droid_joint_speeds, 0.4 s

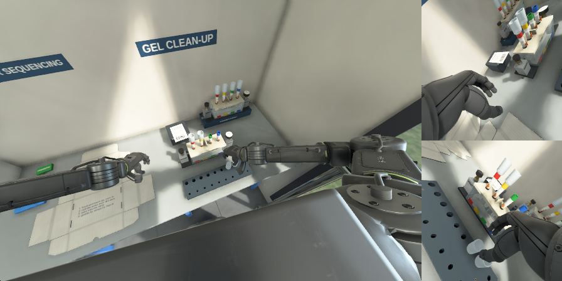R joints 42 63 -87 120 15 -42 58, 393 -182 909, 0 0 -100, 89 46 0, 40, tips 12 13 105, 20 66 105, 5 66 105, -8 34 55, -18 33 50. L joints 85 63 -123 129 20 -48 81, 417 195 983, 0 0 -100, -95 30 0, 28, tips 13 -19 105, 20 -60 106, 5 -60 105, -8 -34 55, -18 -33 50. Torso joints 876. Base. Head -14 56. Camera 122 -17 1534, 54 -13 -83, -24 -97 0

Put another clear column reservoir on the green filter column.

[-0.08, -0.05, 0.01, -0.11, -0.09, 0.07, 0.03, 0.50, 0.000, 0.000, 0.000, 0.000, 0.000, 0.000, 0.000, 0.000, 0.000, 0.000, 0.000, 0.000, 0.000, 0.000, 0.000, 0.00, 0.00, 0.00, 0.00, 0.00, 0.00, 0.00, 0.65, 0.000, 0.000, 0.000, 0.000, 0.000, 0.000, 0.000, 0.000, 0.000, 0.000, 0.000, 0.000, 0.000, 0.000, 0.000, 0.000, 0.000, 0.000, 0.000, 0.00, 0.00]
